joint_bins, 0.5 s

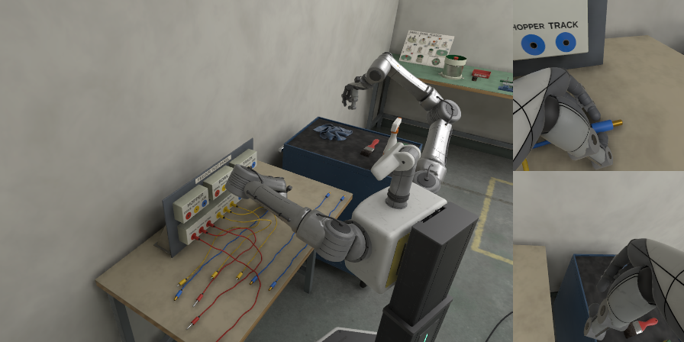R joints 104 87 -64 88 -88 89 -133, 595 -354 463, 5 16 -98, 96 -29 0, 9, tips 17 32 122, 18 69 124, 6 47 80, -10 43 72. L joints 95 36 -109 98 -149 43 -28, 675 -6 4, 18 -56 -81, -95 -30 0, 9, tips 17 -33 121, 18 -69 123, 6 -47 80, -11 -44 71. Torso joints 654. Base. Camera -469 951 1171, 67 -50 -54, -59 -80 1

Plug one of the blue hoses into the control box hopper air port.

128 128 128 128 128 128 128 23 128 128 128 128 128 128 128 128 128 128 128 128 128 128 128 128 128 128 128 0 129 118 125 130 138 124 128 128 124 128 128 124 128 128 128 128
